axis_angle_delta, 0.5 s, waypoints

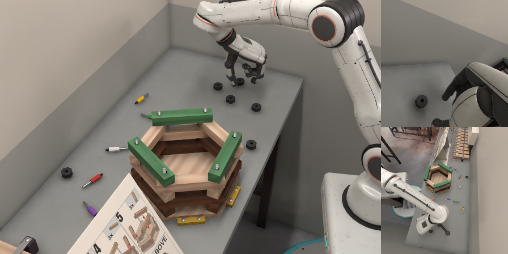R 438 -437 52, 0 0 -100, -92 -38 0, 28, tips 21 32 176, 21 101 178, 9 61 105, -14 57 94, -30 56 85. Base. Camera 424 879 969, 11 -75 -65, -99 -15 0

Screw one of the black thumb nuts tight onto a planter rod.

position: 1.7 -4.4 0.2; rotation: 0.22 0.13 0.97 0.5; gripper: 2.7; thumb: 0.0 0.1 0.0; index: 0.0 -0.1 0.0; middle: 0.0 0.0 0.0; ring: 0.0 0.0 0.0; little: 0.0 0.0 0.0
base: 0.0 0.1 0.0
